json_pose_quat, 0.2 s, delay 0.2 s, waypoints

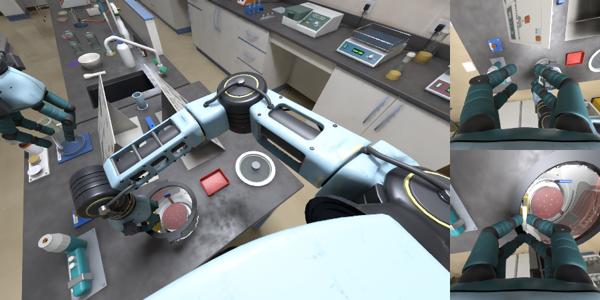R 317 112 1045, 0 -1 -100, -6 -100 1, 0, tips 19 -8 130, 19 8 130, -19 5 130, -19 -5 130. L 490 178 1271, 0 0 -100, -6 -100 0, 26, tips 19 21 131, 19 -21 131, -19 -21 131, -19 21 131. Base. Camera 119 -31 1542, 52 -26 -82, -45 -89 0
{"right": {"position": [0.317, 0.112, 1.045], "rotation": [0.003, 1.000, -0.028, 0.002], "gripper": 0.000, "thumb": [0.019, -0.008, 0.130], "index": [0.019, 0.008, 0.130], "middle": [-0.019, 0.005, 0.130], "ring": [-0.019, -0.005, 0.130]}, "left": {"position": [0.490, 0.178, 1.271], "rotation": [0.000, -1.000, 0.030, 0.001], "gripper": 0.026, "thumb": [0.019, 0.021, 0.131], "index": [0.019, -0.021, 0.131], "middle": [-0.019, -0.021, 0.131], "ring": [-0.019, 0.021, 0.131]}, "base": [0.000, 0.000, 0.000]}

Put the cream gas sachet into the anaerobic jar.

{"right": {"position": [0.317, 0.112, 1.048], "rotation": [0.003, 1.000, -0.027, 0.000], "gripper": 0.011, "thumb": [0.019, -0.015, 0.131], "index": [0.019, 0.015, 0.131], "middle": [-0.019, 0.012, 0.130], "ring": [-0.019, -0.012, 0.130]}, "left": {"rotation": [0.001, -1.000, 0.030, -0.001], "gripper": 0.025, "thumb": [0.018, 0.020, 0.131], "index": [0.019, -0.020, 0.131], "ring": [-0.019, 0.020, 0.131]}}
